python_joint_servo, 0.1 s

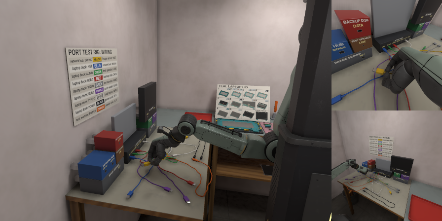R joints -92 6 100 -15 -70 67, 82 578 53, -32 31 -89, 81 58 -9, 0, tips 22 45 129, 25 64 131, 8 53 82, -13 50 72. Torso joints 685. Base. Camera -743 310 545, 94 23 -27, 24 -97 1
arm.servo_j([-1.603, 0.111, 1.749, -0.268, -1.214, 1.164])
arm.gripper.move(0.000)
arm.move_thumb(0.022, 0.045, 0.129)
arm.move_index(0.025, 0.064, 0.131)
arm.move_middle(0.008, 0.053, 0.082)
arm.move_ring(-0.013, 0.050, 0.072)
torso.move(0.685)
base.move(0.000, 0.000, 0.000)

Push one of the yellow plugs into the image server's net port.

arm.servo_j([-1.704, 0.186, 1.625, -0.457, -1.275, 1.498])
arm.move_thumb(0.022, 0.049, 0.127)
arm.move_index(0.026, 0.060, 0.129)
arm.move_middle(0.008, 0.053, 0.083)
arm.move_ring(-0.014, 0.050, 0.073)
